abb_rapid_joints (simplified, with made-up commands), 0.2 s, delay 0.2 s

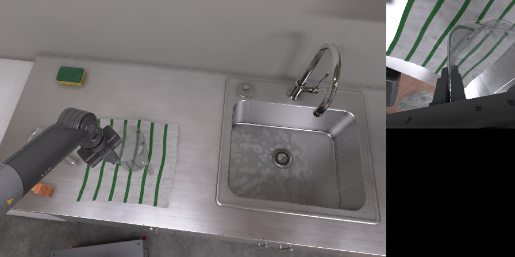R joints 25 6 -6 111 -10 63 -64, 428 -264 136, -7 -14 -99, 61 -79 7, 5. Camera 118 -463 995, 41 -6 -91, -12 -99 1
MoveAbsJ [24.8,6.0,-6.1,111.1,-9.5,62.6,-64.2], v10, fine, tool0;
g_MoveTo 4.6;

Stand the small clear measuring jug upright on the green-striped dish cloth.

MoveAbsJ [23.9,7.0,-5.5,113.4,-9.9,59.6,-62.7], v60, fine, tool0;
g_MoveTo 0.0;
